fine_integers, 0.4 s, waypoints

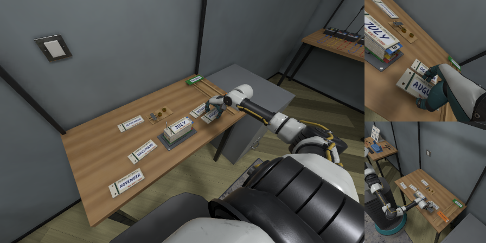R 440 -508 61, 0 -1 -100, 99 17 0, 52, tips 15 12 124, 24 80 126, 7 79 125, -10 42 57, -22 42 52. Base. Head -34 49. Camera 79 -34 661, 52 -38 -77, -56 -83 3
44031,-50811,6122,20228,23963,-101,5216,1504,1235,12416,2396,7963,12557,669,7938,12524,-1039,4199,5694,-2182,4174,5187,0,0,0,-5984,8487

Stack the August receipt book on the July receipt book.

48814,-39745,13038,20759,23540,-73,3772,1524,2029,12343,2368,7605,12537,658,7519,12431,-1062,4220,5675,-2144,4176,5173,3,2,0,-5974,8485
